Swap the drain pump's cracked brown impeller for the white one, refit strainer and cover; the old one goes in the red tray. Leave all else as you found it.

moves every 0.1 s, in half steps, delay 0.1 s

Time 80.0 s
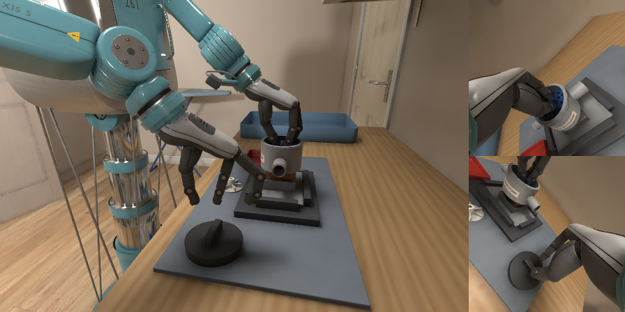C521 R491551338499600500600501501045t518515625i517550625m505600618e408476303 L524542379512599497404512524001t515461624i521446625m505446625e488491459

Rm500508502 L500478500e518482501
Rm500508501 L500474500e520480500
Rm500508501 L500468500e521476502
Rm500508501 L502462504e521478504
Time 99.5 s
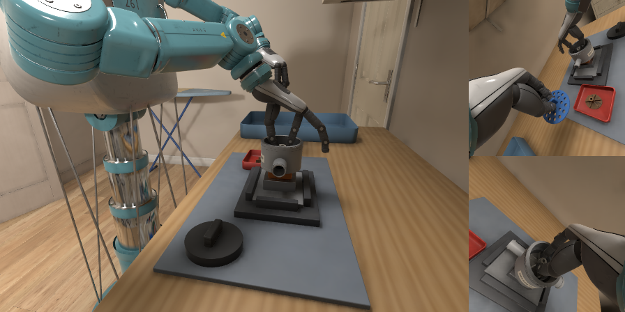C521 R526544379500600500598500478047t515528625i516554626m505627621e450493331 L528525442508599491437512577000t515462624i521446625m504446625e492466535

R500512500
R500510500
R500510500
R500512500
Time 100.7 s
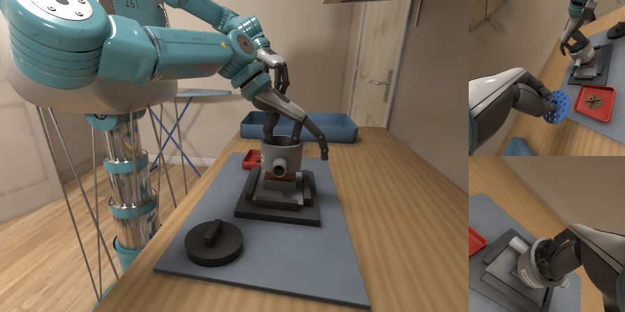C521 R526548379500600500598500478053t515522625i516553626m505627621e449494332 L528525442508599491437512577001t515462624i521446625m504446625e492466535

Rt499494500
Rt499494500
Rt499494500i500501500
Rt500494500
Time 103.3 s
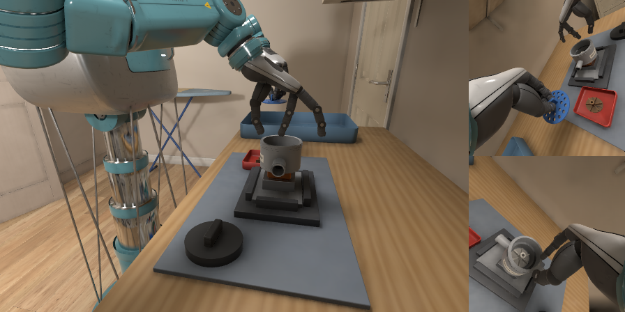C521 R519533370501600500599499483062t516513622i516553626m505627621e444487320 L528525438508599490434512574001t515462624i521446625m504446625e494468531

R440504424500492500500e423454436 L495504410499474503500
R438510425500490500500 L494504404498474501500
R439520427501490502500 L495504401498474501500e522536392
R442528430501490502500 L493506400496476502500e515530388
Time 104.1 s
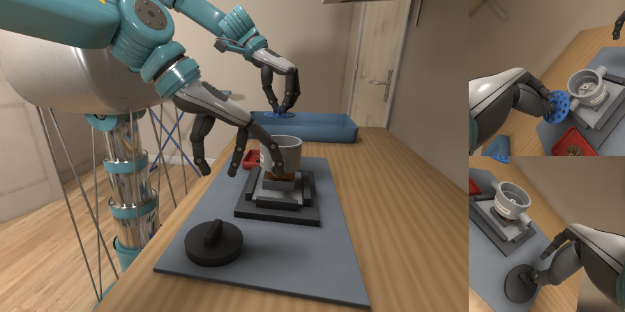C521 R495543341500600500600500496062t516513622i516553626m505627621e415471301 L526528399507599491411510544001t515462624i521446625m504446625e501483488

R486554482500494500500 L491520425496476502500e475508406
R491538489500496500500 L491518445498476501500e476504423
R496520495 L492516462505482496500e484492435
R499506498 L492512473511490491500e493480444
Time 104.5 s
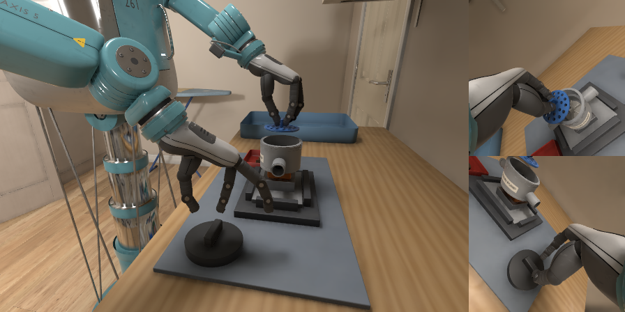C521 R491554336500600500600500501062t516513622i516553626m505627621e412472301 L524531382507599491404510527001t515462624i521446625m504446625e496485467

R500500500 L498504486509496491500
L500500496
hold
hold
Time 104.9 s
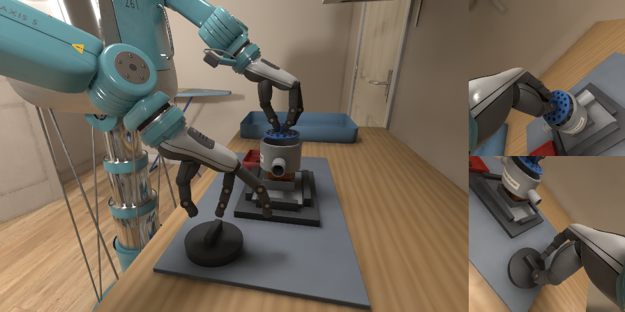C521 R491555336500600500600500502062t516513622i516553626m505627621e412473302 L523533379512599497404513523001t515462624i521446625m504446625e495482460

hold
Rt500498500i499504501
Rt500487502i498525503m500501498
Rt499471498i500552496m500502494
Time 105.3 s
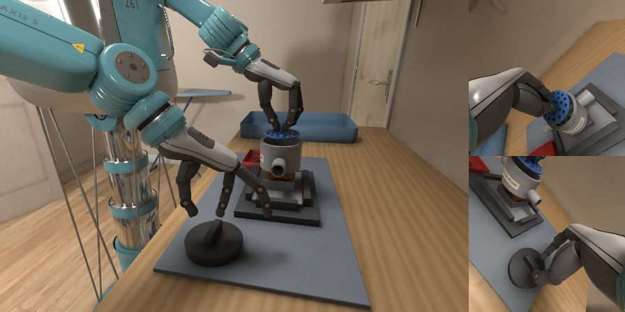C521 R491555336500600500600500502065t516512622i516556627m505627621e412473302 L523533379512599497404513523001t515462624i521446625m504446625e495482460

Rt500459488i503564484m500506490
Rt498465484i506551479m500507489
Ri505527485m500502493
Rt500492492i503511491
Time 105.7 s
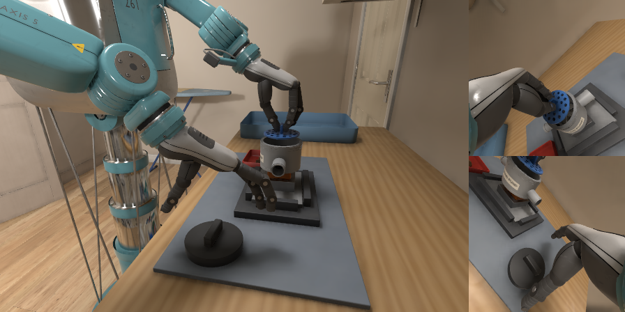C521 R491555336500600500600500502096t514468612i519623612m505632610e412473302 L523533379512599497404513523001t515462624i521446625m504446625e495482460

Rt501497496
Ri501502498
R498504501t500506505i501493506m500494505 L500502500
R496508502500498500500t500512510i500489510m500488510 L502506499
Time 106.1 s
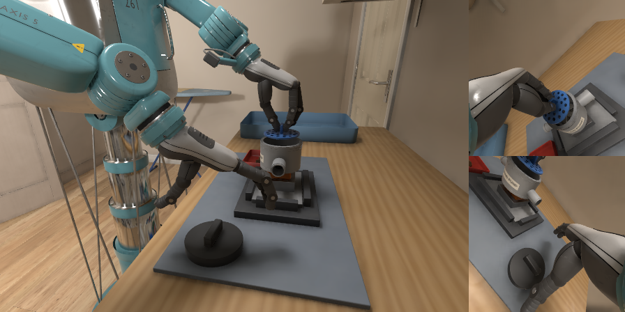C521 R491555336500600500600500502096t515464606i521629607m505630609e412473302 L523533379512599497404513523001t515462624i521446625m504446625e495482460

R495514502i500489509m500488510 L502510499
R494520501499500498500t500509506i500488509m500487509 L502510499
R494528501t500506503i500494504m500494504 L500512500
R496534502501500497500t500504502i500494503m500495503 L500512500
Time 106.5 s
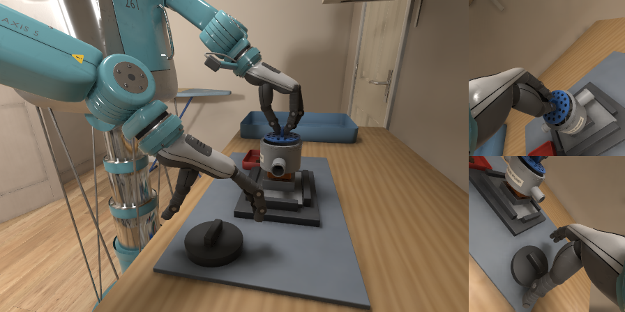C521 R490559336501600500600499502096t515477617i521616619m505615620e412474302 L524535379512599497404513523001t515462624i521446625m504446625e495483460

R498538501t500504502 L500512500
R500536500t500502502i500496502m500497501 L500512500
R500530500499500498500t501511503i500487504m500492501 L500514500
R500522500t500497499i500501500m499500500 L501518502
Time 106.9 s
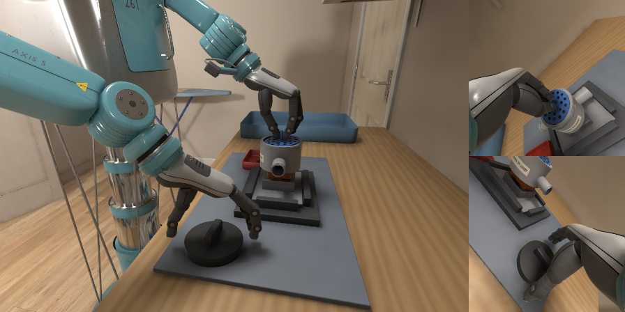C521 R490566337502600500600498502096t515481620i521610621m505612622e412479305 L524537379512599497404513523000t515462624i521446625m504446625e494484460

R499516498t500499500i500504499 L503520501
R500512500t500496499 L503520501
Ri500502499 L503518501t503478491i499509496
L501512502
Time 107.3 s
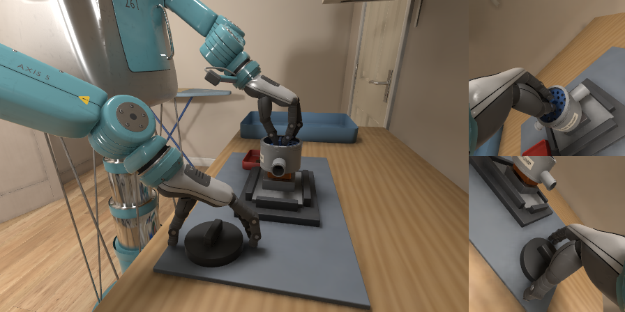C521 R490570337503600500600497502096t515482620i521612621m504612622e412481306 L524541379512599497404513523001t514463625i521447625m504447625e493485459

R500500500 L501508502
hold
hold
hold
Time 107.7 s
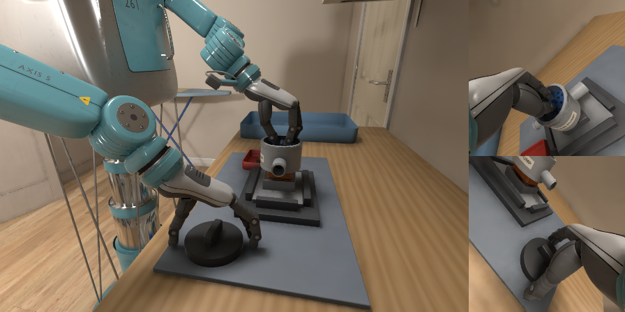C521 R490570337503600500600497502096t515482620i521612621m504612622e412481306 L524542379512599497404513523001t515461624i520446625m504446625e492486459

Rt500506503i500494503m500494503 Lt501490497i500506498m500504499
Rt500511504i500489504m500489503 Lt500501500i500501500m500501500
Rt500512504i500488504m500488503 Li500499500m500499500
Rt500510502i500491502m500489501 Lt500501500i500499500m500498500
Ri500497501m500495500 Lt500501500i500498500m500497500
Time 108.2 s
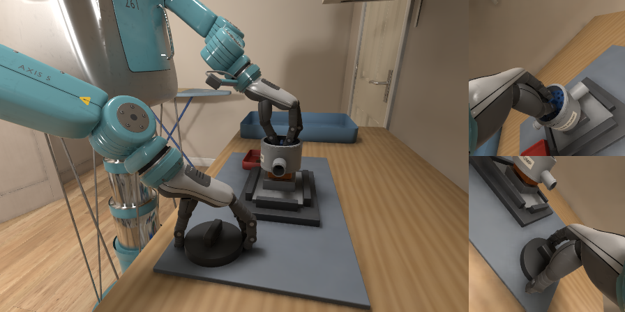C521 R490570337503600500600497502094t515492624i521601625m504601625e412481306 L524542379512599497404513523004t514463624i520444625m504445626e492486459

Rt500493498i500498501m500501500 Lt500502500i500497500m500497500
Rt500512502i500486502m500495500 Lt500506500i500494500m500494500
Rt501534502i499473502m501488500 Lt501507500i500495500m500495499
Rt502552498i499464499m501482499 Lt501507500
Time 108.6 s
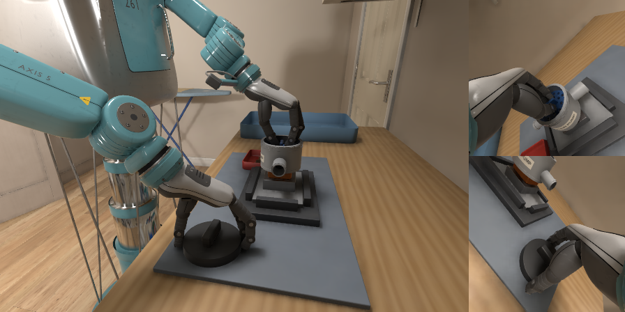C521 R490570337503600500600497502091t515492624i521597626m504597625e412481306 L524542379512599497404513523011t514466624i520440625m504440626e492486459

Lt501506500
Rt502556498i499460496m500478498
R500496500 L500496500i501500500
R500488500 L500484500t500502501
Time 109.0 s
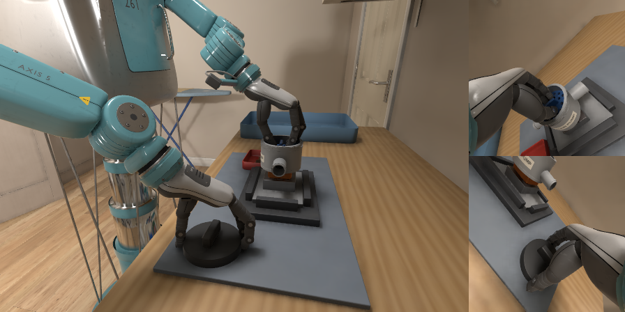C521 R490569337503600500600497502088t514492624i522595626m504596626e412481306 L524542379512599497404513523018t515471624i521438625m504438625e492486459

R500476500 L502470499t500499501
R500464500t504557498i498463496m501481498 L500458500t500497500e516480502
R500452500500498500500 L501446506500502500500t500496500
R501440502500496500500 L502436519503508501500
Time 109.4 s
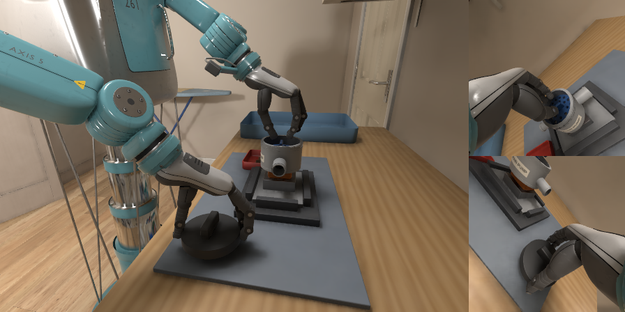C521 R490564337503600500600497502088t514492624i522595626m504595626e411478304 L524535379512599497404513524017t516471624i521438625m504438625e494484460

R502422499500488500500 L503444547503514501500
R500404500500476500500 L506466581502522499500
R504396505498470501500 L510486605502526499500e535488622
R511394515498468501500 L511494611504526500500e525482629
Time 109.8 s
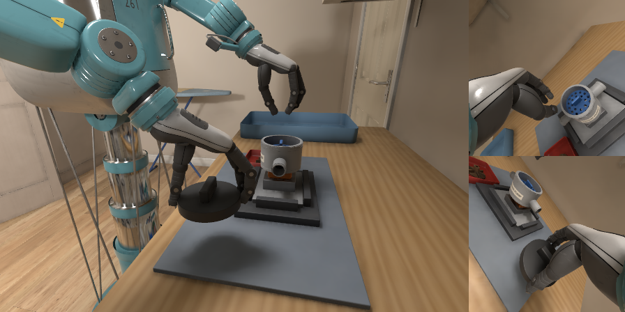C521 R490546336503600500599497514088t515492624i522595626m504595626e410467299 L525526391512599497407513535015t516468624i521438625m504438625e501481472

R525406531500466500500 L509496612504526500500e514476630
R543426551500466500500t505556498 L508496610504526500500
R557454569501468502500e568522509 L511496611504524500500
R566476580501468502500e585534519 L511494611503524501500
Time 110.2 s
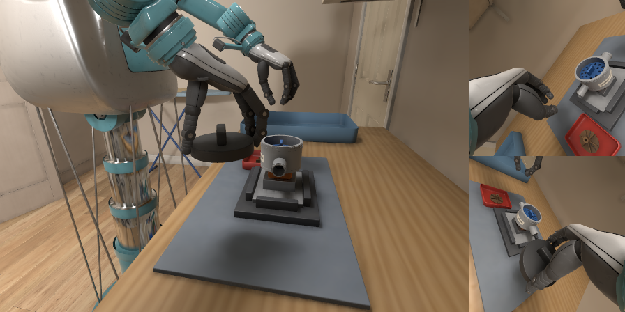C521 R496528345503600500593497538088t516492624i522595626m504595626e413460297 L527524415513599497416512553015t516468624i521438625m504438625e504476500

R570492583500468500500 L509496608503526501500
R569500585499468498500 L507496600504526500500
R568502583499468498500 L506498583504526500500
R568500583500468500500 L506498563503526501500
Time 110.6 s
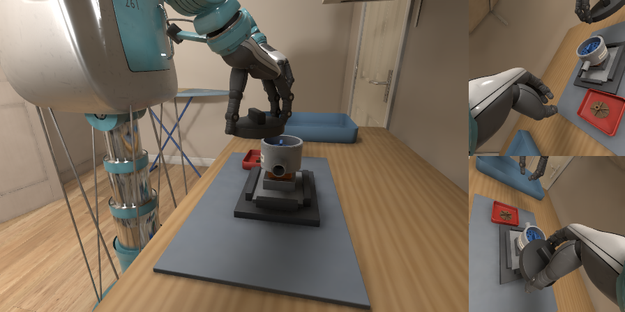C521 R511526362503600500581498558088t517492624i522595626m504595626e432468303 L528523437512599497427511568015t516468624i521438625m504438625e498468525

R562500575500468500500 L505498546499522503500
R548502558497468499500 L505498535493514508500
R535502539498472501500 L504498523491506509500
R523502527500482504500 L502500510494502505500
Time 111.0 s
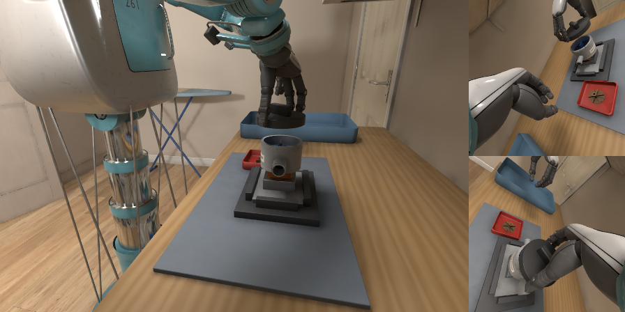C521 R523527377502600499565499576088t517492624i522595626m504595626e449472313 L529523446509599493437511577015t516468624i521438625m504438625e492461537

R514504518502492504500
R508502507501498502500
Rt502556498 L499500498
hold
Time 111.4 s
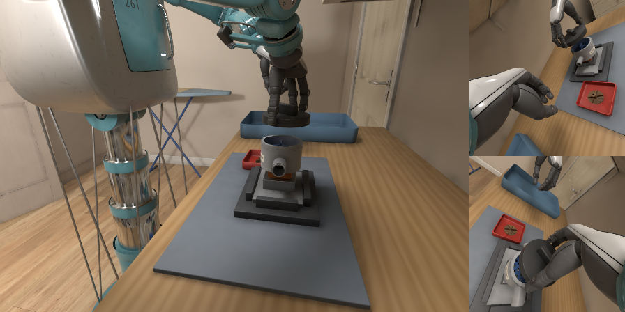C521 R526527380500600500560500580088t517492624i522595626m504595626e455472318 L529523447507599491437512577015t516468624i521438625m504438625e491460538

hold
R497510499
R495520498
R492532497499500498500
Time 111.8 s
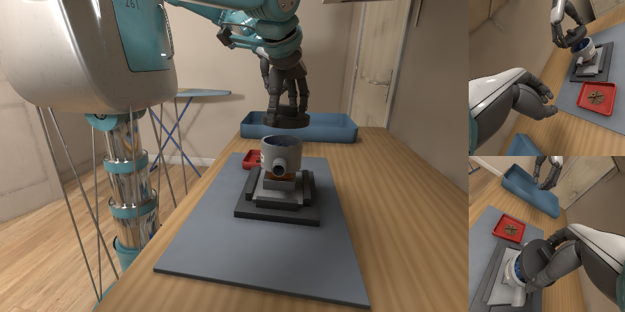C521 R525529380500600500561500580088t516492624i522595626m504595626e455473318 L529523447507599491437512577015t516468624i521438625m504438625e491460538

R493538499
R496536500e496508502
R498526501499500498500
R498518501
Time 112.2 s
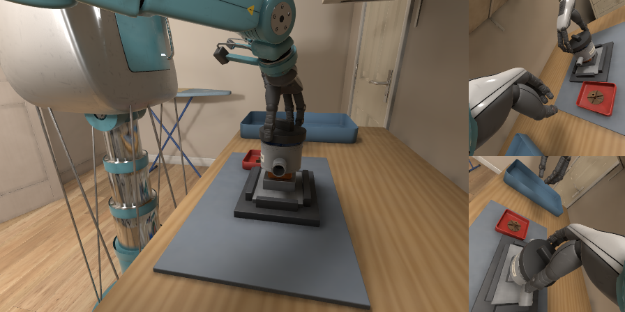C521 R524536379501600500561500580088t516492624i522595626m504595626e454475318 L529523447507599491437512577015t516468624i521438625m504438625e491460538

R500514500
R500510500t501556498m501481498
R500508500
hold
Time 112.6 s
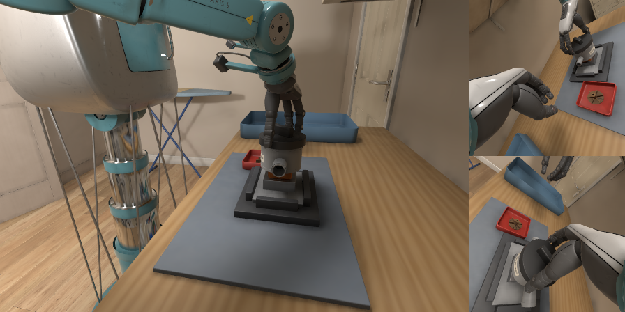C521 R524538379501600499561500580088t516491624i522595626m504595625e453476319 L529523447507599491437512577015t516468624i521438625m504438625e491460538

hold
R500504500500522500500
R499504498500548500500
R501506497500568500500
R501506497501582502500
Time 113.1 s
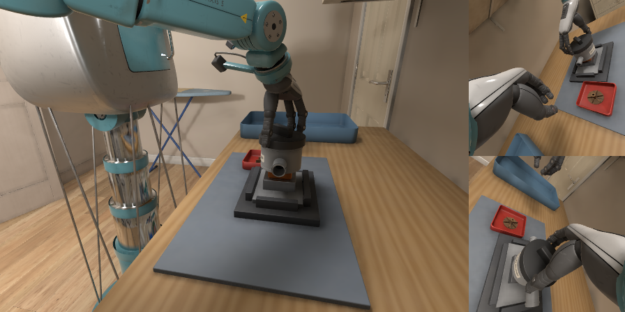C521 R524538379501600499573500569088t515492624i522595626m504595625e452477318 L529523447507599491437512577015t516468624i521438625m504438625e491460538

R501504497500592500500
R503504497500594500500
R503504497500596500500
R500504496499596498500
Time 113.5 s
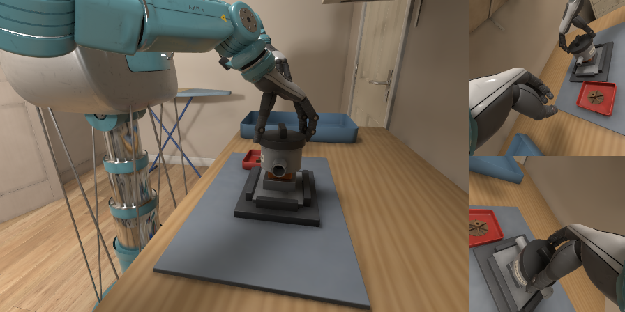C521 R524538379500600499599500514088t515492624i522595626m504595625e449486323 L529523447507599491437512577015t516468624i521438625m504438625e491460538

R500504496499596498500
R500504496500594500500e529530579
R500504496498586501500t503555498m501480498
R499504498498572501500
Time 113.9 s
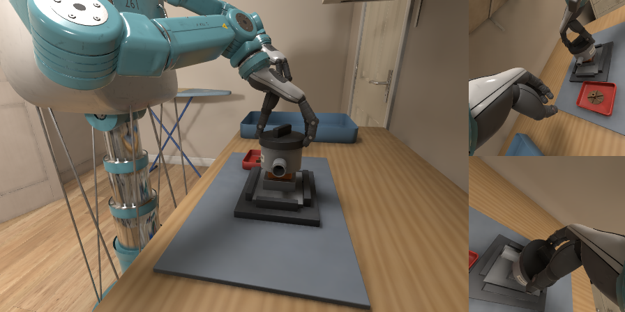C521 R525538379500600500585500448088t515492624i523595626m504595625e453495338 L529523447507599491437512577015t516468624i521438625m504438625e491460538

R499504498498544501500
R499504498500518500500
hold
Rt504555498i497462495
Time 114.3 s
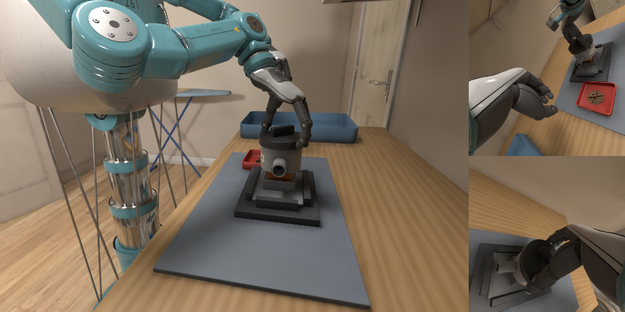C521 R525539378499600500563500422088t515492624i523595626m504595625e456497347 L529523447507599491437512577015t516468624i521438625m504438625e491460538

hold
R500500500
hold
hold
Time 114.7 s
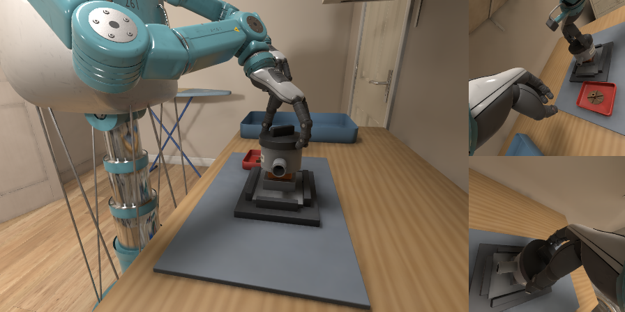C521 R525539378499600500563500422088t516492624i522595625m504595625e456497347 L529523447507599491437512577015t516468624i521438625m504438625e491460538

hold
R500502500t502536503i498475500m501487500
R499504498t500508502i499494501m500497500
Rt500499500i500501500m500501500
Rt500499500i500501500m500501500
R500500500i500502500m500502500
R501496502500498500500t501500500i500502500m500502500
R507488506500488500500t500495498i500506500m500510500
R519482507498478501500t499488493i500514496m500514497
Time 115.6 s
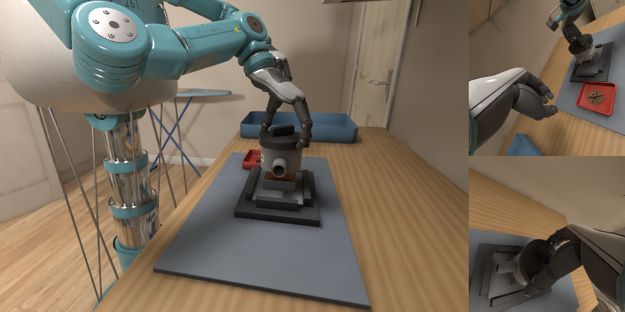C521 R525538378499600500563500423095t516488623i522598625m504598625e456497347 L529523447507599491437512577015t516468624i521438625m504438625e491460538

R538486501498472501500t499491495
R553494491500472500500t499497498i499506497
R559500480502472499500t500503502
R559502476501470497500t501503502
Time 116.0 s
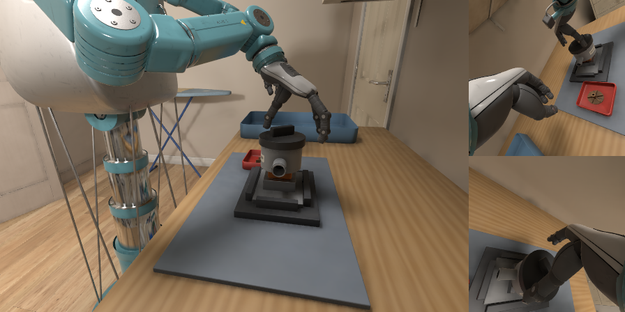C521 R532536379499600499576500435096t515479618i521608623m504611623e459494345 L529523447507599491437512577015t516468624i521438625m504438625e491460538

R555502482501470497500t501502501
R552500488502472499500t500501500
R537502479502472499500
R517502464499472498500t498502500e493482459
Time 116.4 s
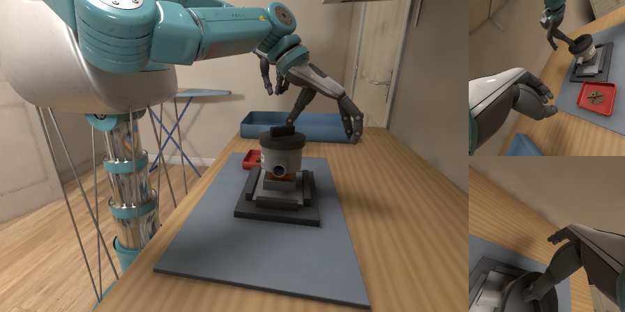C521 R543536375499600499588500453096t517481620i521608623m504612622e462490343 L529523447507599491437512577015t516468624i521438625m504438625e491460538

R491502460499470498500e477488444
R469502470500470500500
R452504491501470502500t496501500
R447502515501470502500t496499500
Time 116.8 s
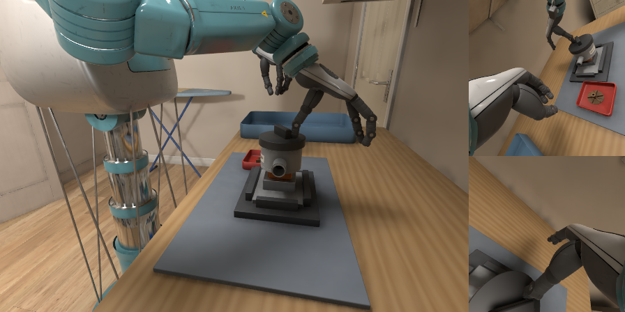C521 R543536368500600499596500473096t518483620i521608623m504612622e459487334 L529523447507599491437512577015t516468624i521438625m504438625e491460538

R452504539500470500500t496498499
R464504558500470500500t498496499
R485504570501472502500
R507502574503472501500t503496499
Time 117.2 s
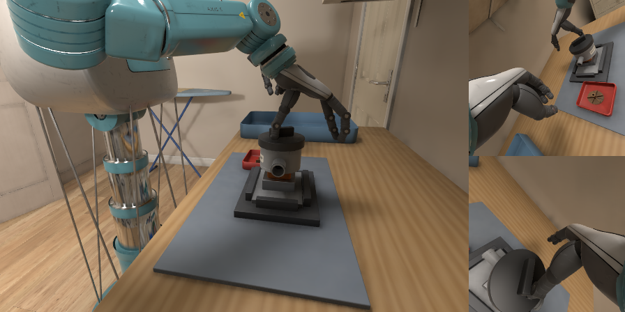C521 R534537375500600499600500494096t511485620i521608623m504612622e453488329 L529523447507599491437512577015t516468624i521438625m504438625e491460538

R529502564502472499500t505497499
R545502546500472500500t506499500
R554500522500472500500t506501501
R550500499500472500500t504502501
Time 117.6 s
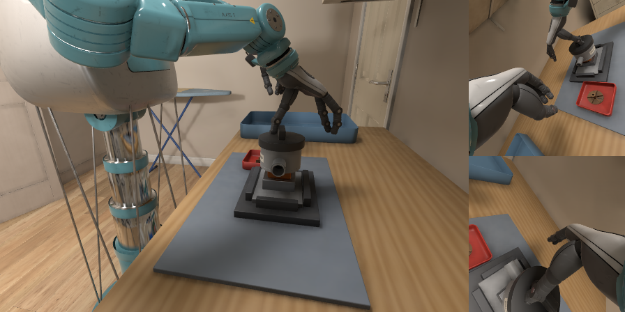C521 R538538388499600499599501516096t514479619i521608623m504612622e460488336 L529523447507599491437512577015t516468624i521438625m504438625e491460538

R536500477501472497500t501503501
R516502462501472497500
R492502458500472500500t497502501e489480461
R469502461500470500500t495501500
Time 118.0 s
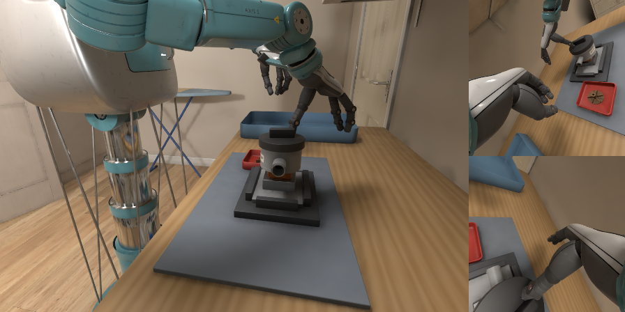C521 R546537385500600500593500536096t520481620i521608623m504612622e463483336 L529523447507599491437512577015t516468624i521438625m504438625e491460538

R447502480500470500500t494500500
R435504501500470500500t494498499
R442504528501470502500t497496498
R458504543501472502500t500496498
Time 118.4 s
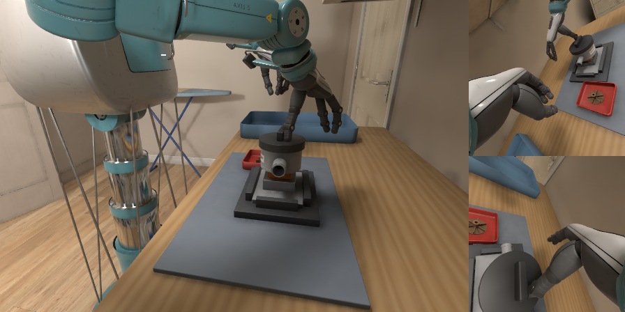C521 R537537381501600499584500555096t513485621i521608623m504612622e458481327 L529523447507599491437512577015t516468624i521438625m504438625e491460538

R459500525501472502500t502496498
R456496494501472502500t505497500
R462494464500472500500t504499500
R475498454500474500500t502501501
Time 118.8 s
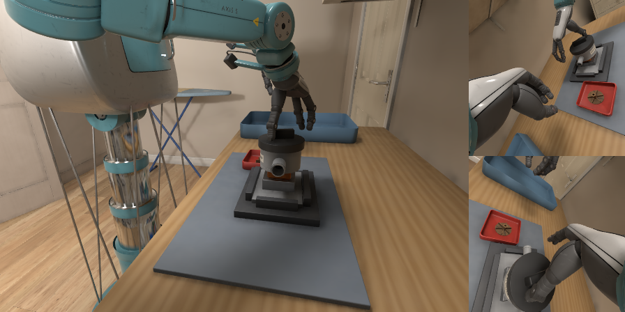C521 R528538385500600499570501571096t513481619i521608623m504612622e455481324 L529523447507599491437512577015t516468624i521438625m504438625e491460538

R490510467500484500500
R498520490
R501520502
R501514502
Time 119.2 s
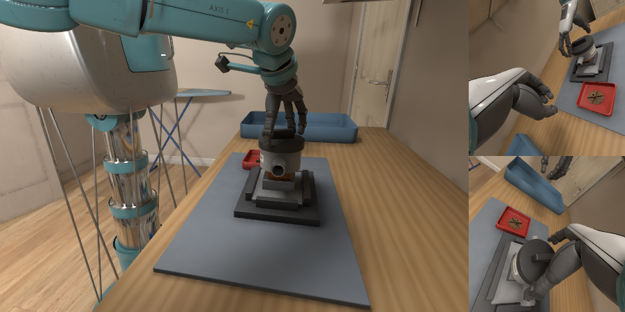C521 R524539379500600499561500579096t515482620i521608623m504612622e452480320 L529523447507599491437512577015t516468624i521438625m504438625e491460538

R502508499500500500500
hold
hold
hold
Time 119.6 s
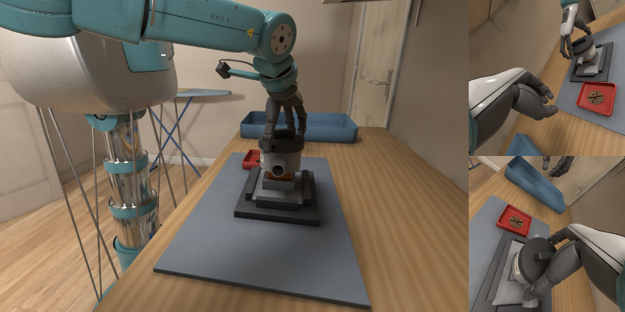C521 R525541379500600499561500580096t515482620i521608623m504612622e452481321 L529523447507599491437512577015t516468624i521438625m504438625e491460538

Rt500506503i501493502m500494503
Rt500511505i501487502m500489503
R500500500500502500500t500512504i500487501m500488502
Rt500506502i500503499m500489501
R501500502500502500500t501504501i500503500m500499500
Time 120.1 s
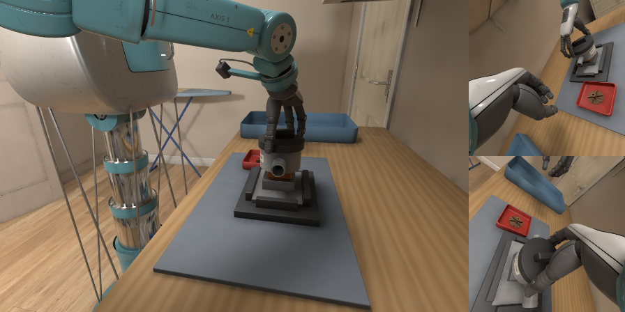C521 R525541379500600499561501579096t515487622i521597626m504602625e452481321 L529523447507599491437512577015t516468624i521438625m504438625e491460538

R501500502500506500500t501521505i499487502m500495501
R501500502502522499500t501542504i499471501m500489500
R501502502502540499500t502557500i499463498m501483499
R501504502500560500500t504556500
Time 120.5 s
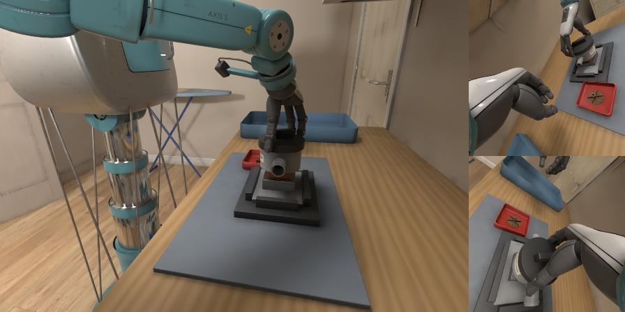C521 R524541379500600499567501575092t514489623i521597626m504596626e452481321 L529523447507599491437512577015t516468624i521438625m504438625e491460538

R503504501502574499500t505558498i499463497m500484498
R503504501501572497500t506557498i498463497
R503502501501564497500m500484499
R504502500501554497500
